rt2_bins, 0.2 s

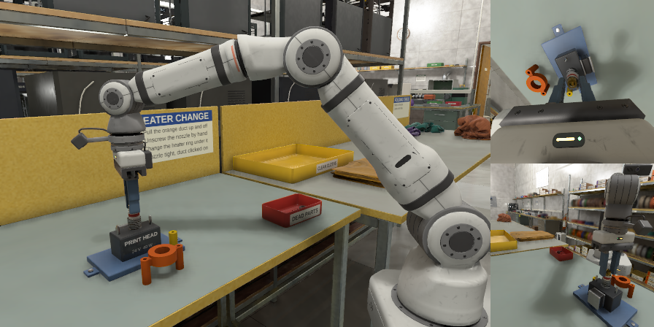R 683 -8 120, 0 0 -100, 59 -81 0, 28. Base. Camera 353 624 358, 13 -97 -22, -99 -13 -1

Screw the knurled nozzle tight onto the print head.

0 128 128 128 128 126 213 190 128 128 128
